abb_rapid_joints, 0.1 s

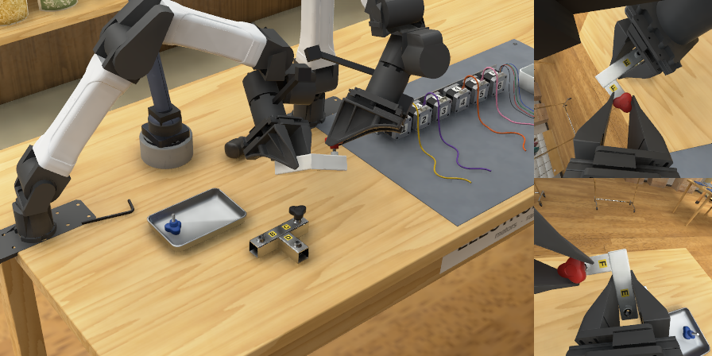R joints 76 39 77 76 152 -100, 325 61 144, 83 -31 -46, -14 -92 36, 25. L joints 11 -3 108 53 53 50, 333 118 171, 17 -64 -75, -47 62 -63, 28. Camera 1216 -700 986, -63 49 -60, 60 80 2
T_ROB_R: MoveAbsJ [76.1,38.6,77.3,76.4,152.2,-99.9], vmax, fine, tool0;
T_ROB_R: g_MoveTo 24.6;
T_ROB_L: MoveAbsJ [10.6,-2.6,108.5,53.1,53.5,49.9], vmax, fine, tool0;
T_ROB_L: g_MoveTo 28.0;

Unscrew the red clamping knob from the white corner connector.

T_ROB_R: MoveAbsJ [76.1,38.6,77.3,76.5,152.2,-99.9], vmax, fine, tool0;
T_ROB_R: g_MoveTo 14.6;
T_ROB_L: MoveAbsJ [6.9,-12.0,125.6,34.5,46.8,76.4], vmax, fine, tool0;
T_ROB_L: g_MoveTo 24.9;
